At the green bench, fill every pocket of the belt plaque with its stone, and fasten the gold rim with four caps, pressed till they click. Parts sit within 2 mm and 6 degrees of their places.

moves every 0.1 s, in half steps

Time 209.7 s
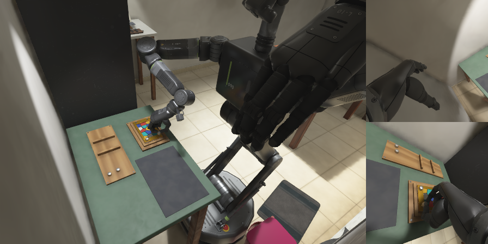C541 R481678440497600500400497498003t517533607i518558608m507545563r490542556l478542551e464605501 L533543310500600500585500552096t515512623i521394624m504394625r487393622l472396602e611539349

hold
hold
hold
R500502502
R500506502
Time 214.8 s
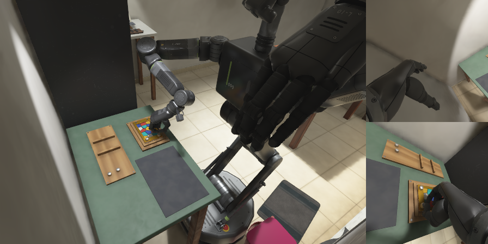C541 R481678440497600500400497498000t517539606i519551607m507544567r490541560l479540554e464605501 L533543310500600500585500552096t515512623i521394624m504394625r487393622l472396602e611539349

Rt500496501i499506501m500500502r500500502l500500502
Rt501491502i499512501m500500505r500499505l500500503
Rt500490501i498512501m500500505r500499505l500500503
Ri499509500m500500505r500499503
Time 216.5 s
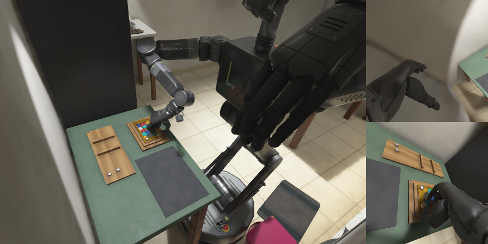C541 R481679440497600500400497498010t518529606i518564608m507544574r490540566l479539559e464605501 L533543310500600500585500552096t515512623i521394624m504394625r487393622l472396602e611539349

R501504502
R501510502
R501512502
R500508502
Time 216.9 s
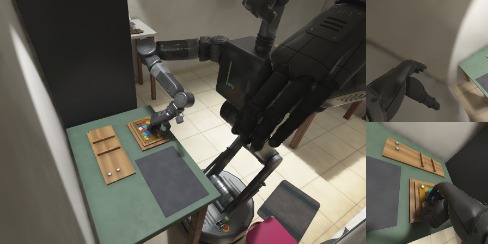C541 R481681440497600501400497498010t518529606i518564608m507544574r490540566l479539559e464606501 L533543310500600500585500552096t515512623i521394624m504394625r487393622l472396602e611539349

R500504500
R500502500
hold
hold
Rt500502500i500497500
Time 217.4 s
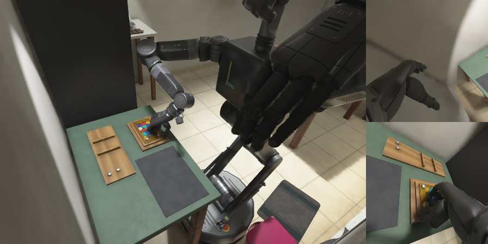C541 R481681440497600500400497498010t518529606i518564608m507544574r490540566l479539559e465607500 L533543310500600500585500552096t515512623i521394624m504394625r487393622l472396602e611539349

Rt500505500i501495500
hold
Ri501495500
Rt500499500i500495500
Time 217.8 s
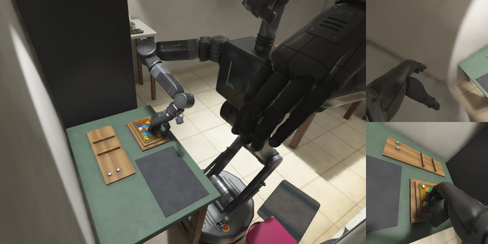C541 R481681440497600500400497498003t517533606i519559608m507544574r490540566l479539559e465607500 L533543310500600500585500552096t515512623i521394624m504394625r487393622l472396602e611539349

Rt500497500i500497500
Rt500500499i500498499
Rt501504498i501497497m500500497r500500497l500500498
Rt501506497i501495496l500500497
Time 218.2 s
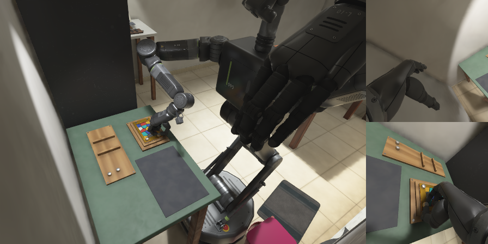C541 R481681440497600500400497498003t518532606i519558608m507544572r490540565l479539558e465607500 L532543310500600500585500552096t515512623i521394624m504394625r487393622l472396602e611539349

Rm500500497r500500497
Rt500506497i501493496m500500497r500500497l501500497
Rm500500497r500500497
Ri501492497m500500497l501501498
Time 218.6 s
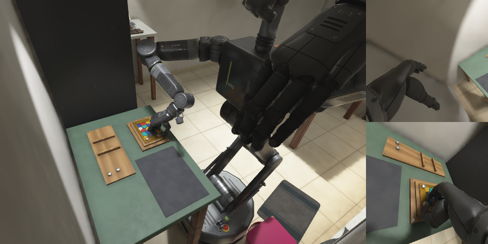C541 R481681440497600500400497498003t518533606i518558608m507544569r490540561l479539555e465607500 L533543310500600500585500552096t515512623i521394624m504394625r487393622l472396602e611539349

Ri501493497m500500497r500500497l500500498
R500502502t500511495i502488494m500500497l500500498
R500504502t501517491i504483489m500500497r500501497l500500498
R501508502t501518490i504482488
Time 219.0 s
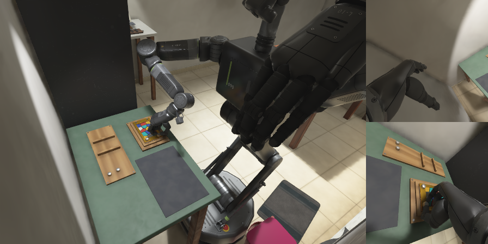C541 R481681440497600500400497498003t518533606i518558608m507544565r490541558l479540553e465607500 L533543310500600500585500552096t515512623i521394624m504394625r487393622l472396602e611539349

R501514504i504481488m500501498l500501499
R499520504m500501498r499501499l500501499
R500524502r499501499
R500526502t502519490i504481488l500501499
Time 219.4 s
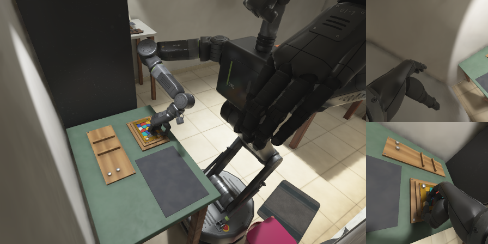C541 R481682440496600500400496498003t518533606i519559608m507545563r490542557l478541552e465607500 L533543311500600500585500552096t515512623i521394624m504394625r487393622l472396602e612539349

hold
R500524502r500501499
R500516502
R499510504
